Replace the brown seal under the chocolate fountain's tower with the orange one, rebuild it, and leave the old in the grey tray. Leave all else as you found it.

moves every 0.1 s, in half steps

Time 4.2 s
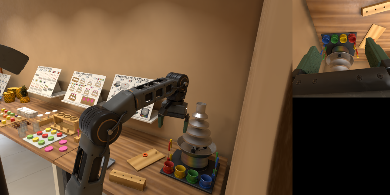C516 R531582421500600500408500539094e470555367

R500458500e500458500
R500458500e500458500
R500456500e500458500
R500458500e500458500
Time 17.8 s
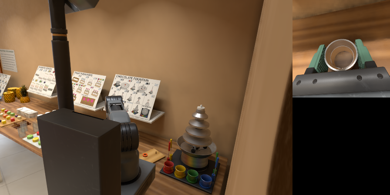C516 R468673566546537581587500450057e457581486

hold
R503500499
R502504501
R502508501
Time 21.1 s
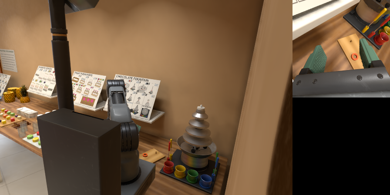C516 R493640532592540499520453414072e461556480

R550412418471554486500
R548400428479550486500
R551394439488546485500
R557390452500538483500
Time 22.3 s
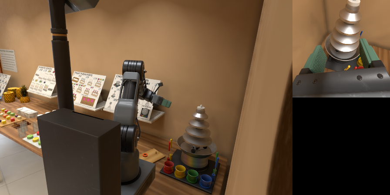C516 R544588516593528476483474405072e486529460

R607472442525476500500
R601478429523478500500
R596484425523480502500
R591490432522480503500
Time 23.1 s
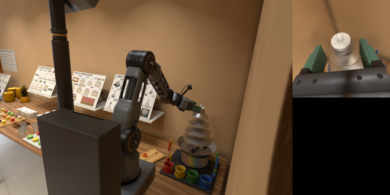C516 R578585496594534506507500400072e495517436

R510504501
hold
hold
R515504501
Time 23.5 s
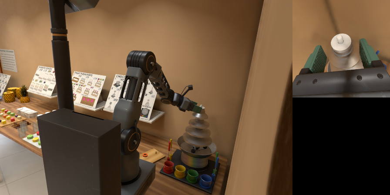C516 R579585496594534507507500400072e496517436

R528508499
R534510499
R529510502
R516506501
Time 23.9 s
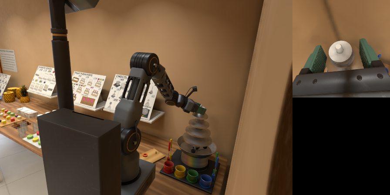C516 R586587496594534506507500400072e499519438

hold
hold
R501500498500500500471
hold
R500500500
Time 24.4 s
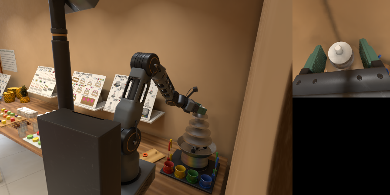C516 R586587496594534506507500400072e500519439

hold
hold
hold
hold
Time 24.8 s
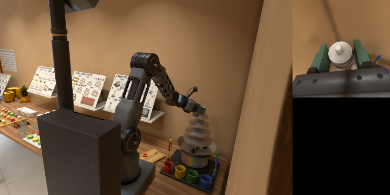C516 R586587496594534506507500400051e500519439

hold
hold
R500500500500500500490
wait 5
R500478500
R500452500
R500424500
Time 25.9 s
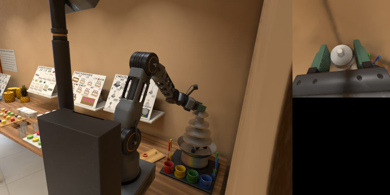C516 R586583496594534506507500400051e498518436

R500412500
R498412499
R495424502
R485452514500496500500
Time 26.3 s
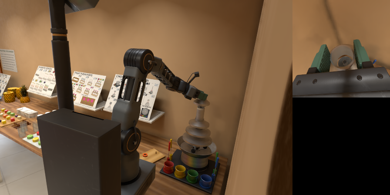C516 R585565496594534506507500400051e493515430

R472480526501494498500
R450506542501490498500
R430524556500488500500
R415538564500486500500
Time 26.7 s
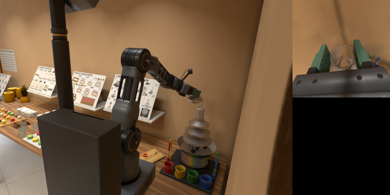C516 R575565504593534513514500401051e491514431

R408548565500486500500
R403552561500486500500
R398554556499484502500
R394552550500482500500
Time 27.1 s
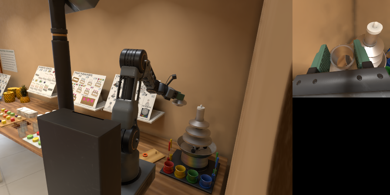C516 R555575517591534523524500403051e488516436

R389548544500482500500
R386542537499480502500
R381536531499478502500
R376526521499474502500
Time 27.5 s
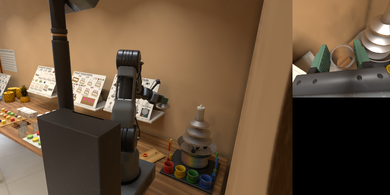C516 R530584525587534536538500407051e482517440

R375522514497472501500
R375524506497472501500
R375530499499472502500
R379540496499474502500
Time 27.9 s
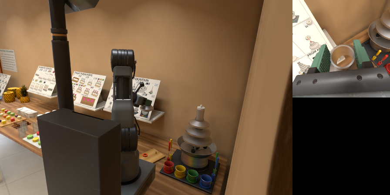C516 R503590527578535552556499417051e475516438

R382550493500474500500
R389560491500474500500
R391564490502472501500
R391568490502472501500
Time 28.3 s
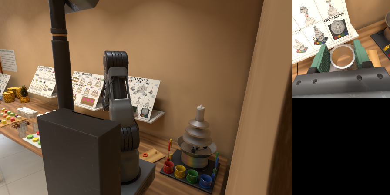C516 R479601525567534566571500429051e467519443

R391572490500472500500
R393574491500470500500
R394574489500470500500
R394576489500468500500
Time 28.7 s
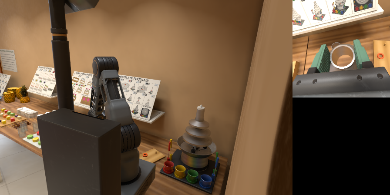C516 R456617522551534579584500446051e454526449

R394576489499468502500
R395578487499466502500
R395578485498466499500
R397580486498466499500
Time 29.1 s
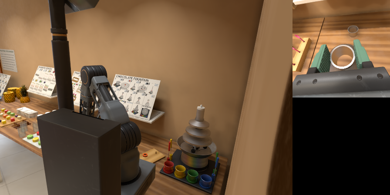C516 R433633519531534589594500467051e439537453

R399582486499464502500
R403584486499462502500
R410586484500464500500
R434584488500472500500
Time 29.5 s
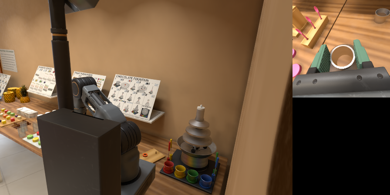C516 R413650516508534594600500492051e427552455

R458580492500480500500
R482568498499488502500
R494552500
R502528501498498499500
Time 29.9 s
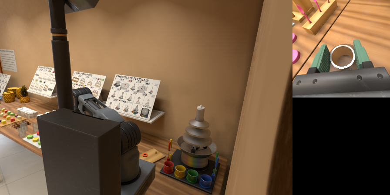C516 R407665515498534594600500502051e421565458

R503510499
hold
R500500500
hold
R500504500
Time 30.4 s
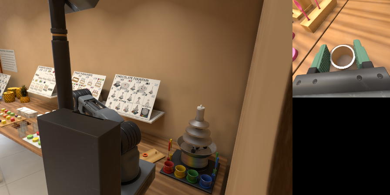C516 R407666515498534594600500502051e421566458

R500508500
R500510500
R500500500
hold
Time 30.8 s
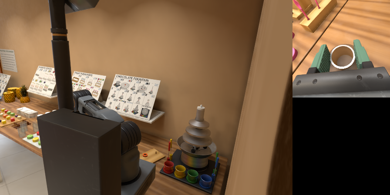C516 R407667515498534594600500502051e421567458

hold
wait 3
R502500501500500500522
hold
hold
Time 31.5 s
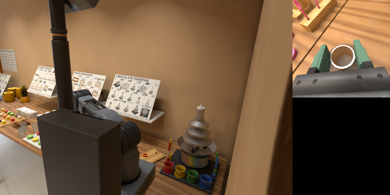C516 R407667515498534594600500502051e421567458

hold
hold
hold
hold
hold
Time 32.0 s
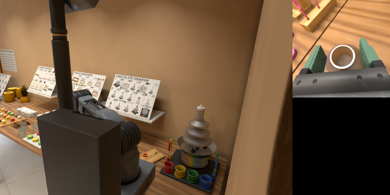C516 R407667515498534594600500502073e421567458

R500480494
R505460487500502500500
R525452488500510500500
R549454494498518499500
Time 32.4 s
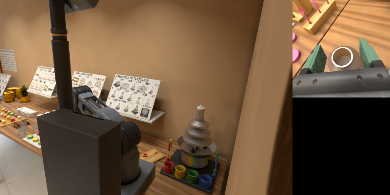C516 R409660513501534594600500499073e422560456

R579452498496528499500
R604450500496534499500
R616450500499536497500
R620452501499536497500
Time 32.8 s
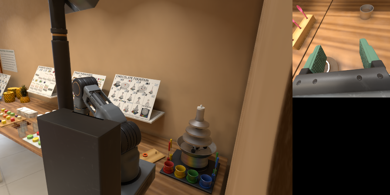C516 R429650513522536591597499477073e431549457

R620452501497534497500
R621452499497534497500
R621454498499534497500
R621454498499534497500
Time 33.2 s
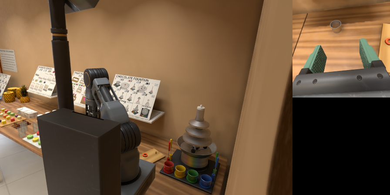C516 R455640513544538582589496454073e444538459

R620454497499534497500
R620454495499534497500
R620454495501534498500
R621452493501534498500
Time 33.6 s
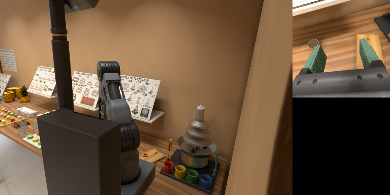C516 R480630512562538568575495434073e459530458

R620452491501534498500
R618452488501534498500
R619454486501532498500
R618452484501530498500
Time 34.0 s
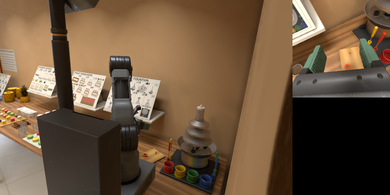C516 R506620510577537552557495418073e473523453

R617452481503528499500
R615452479503528497500
R616452477503528497500
R617450475503528499500
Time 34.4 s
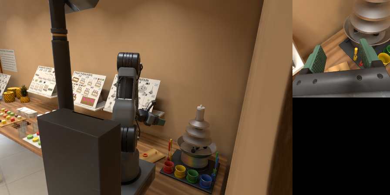C516 R530610505586536535539496408073e483519446

R617450473503526499500
R615452472503526497500
R615456472505526498500
R615460474504524499500
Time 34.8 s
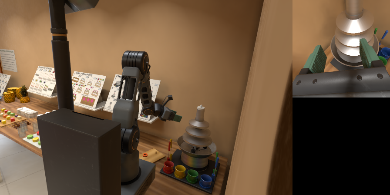C516 R555601499592534519521498402073e491518440

R610468477504522499500
R602480480503520499500
R580494490503514499500
R556506498
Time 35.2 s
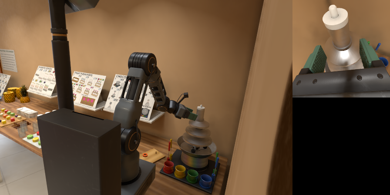C516 R575596495594534507507500400073e498519441

R529506502
hold
hold
hold
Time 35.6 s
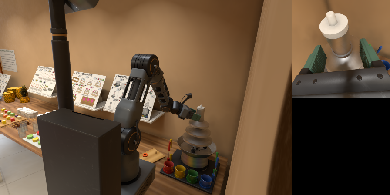C516 R579597495594534507507500400073e500520442

R514506503
R528510505
R534512505
R531512502499500502500
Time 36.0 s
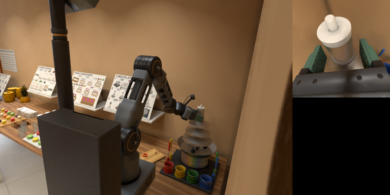C516 R584599496594534507507500400073e503522444

R517506500
hold
hold
R499500502500500500471
hold
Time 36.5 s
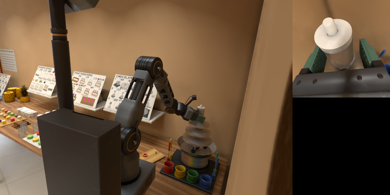C516 R586600496594535507507500400073e504523445

hold
hold
hold
hold
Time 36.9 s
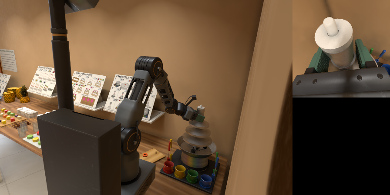C516 R586600496594535507507500400053e504523445

hold
hold
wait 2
R500476500500500500490
R500450500
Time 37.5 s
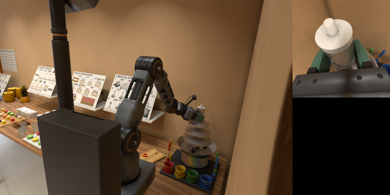C516 R586598496594535506507500400051e503522444

R500424500
R500408500
R500398500
R500398500
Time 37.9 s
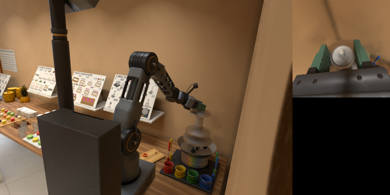C516 R586580496594535507507500400051e497517435

R500406500
R498418506
R492446518501496498500
R484474535501492498500
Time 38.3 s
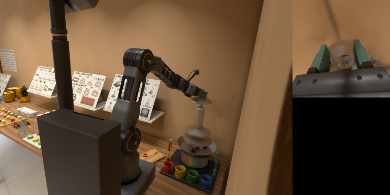C516 R585563498594535508508500400051e493515430

R473500560499486497500
R461516582501482498500
R451542593501478498500
R446564594500476500500
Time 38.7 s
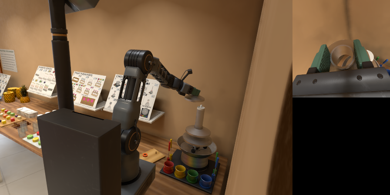C516 R577566514592533519520500402051e494517436

R452590577499478502500
R460608560499480502500
R465618545500480500500
R465620539500480500500
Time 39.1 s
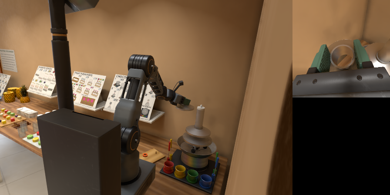C516 R569585526589534531533500406051e496522448

R464620536499480502500
R465622534499480502500
R463620534500480500500
R461620533500480500500
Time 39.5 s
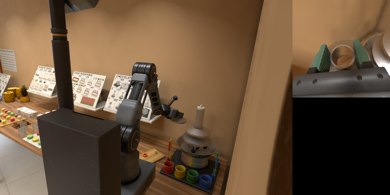C516 R560614535583534545548500412051e499532462

R461620533500480500500
R463620534500482500500
R465620532500484500500
R467618533500486500500
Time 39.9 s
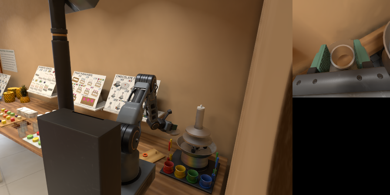C516 R552640542576534555559500419051e501549475

R474614527500488500500
R483606519
R492584510500496500500
R499558504
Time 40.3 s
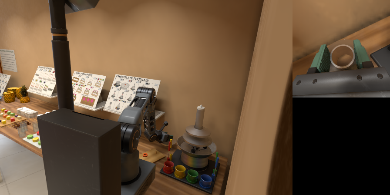C516 R548662547572534560564500423051e502568484

R503528499
R501508498
hold
hold
hold
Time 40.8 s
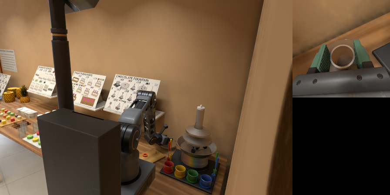C516 R548666547572534560564500423051e502571485

R500502500
R500506500
R500510500
R500510500
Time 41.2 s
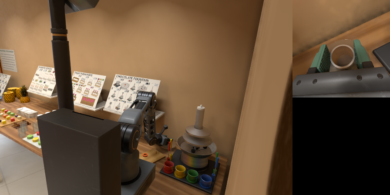C516 R548667547572534560564500423051e503572485

R501510498
R500500500
hold
hold
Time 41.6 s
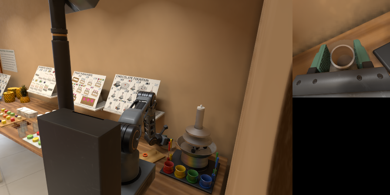C516 R548667547572534560564500423051e503572485

hold
hold
hold
R501500498500500500522
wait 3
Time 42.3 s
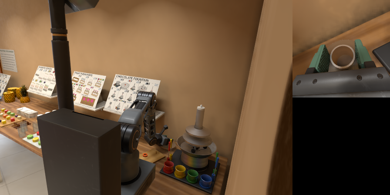C516 R548667547572534560564500423060e503572485

hold
hold
hold
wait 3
R495478496
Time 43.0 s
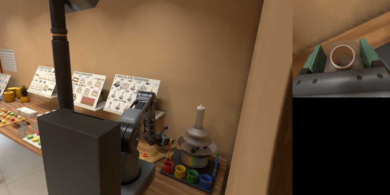C516 R548667547572534560564500423073e503572485

R495454490
R510430482501504498500
R534418476499506496500
R557406471500506494500
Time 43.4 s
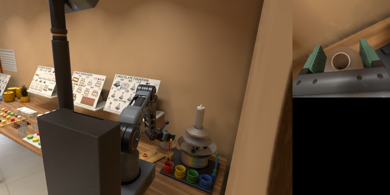C516 R551654543574533558562499422073e503560481

R571402467503508492500
R572398464503510492500
R564396461503514492500
R541394455506522496500
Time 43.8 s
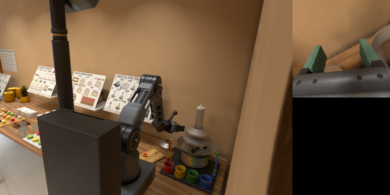C516 R565632536580528554556497418073e507545470

R521394446509532499500
R509408431504534499500
R507430413497532501500
R514458393496536505500
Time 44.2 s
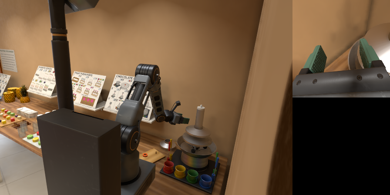C516 R568614524589526538539500408073e502531459

R520478380499540510500
R525486390499538510500
R530488413499532508500
R535498447500522506500
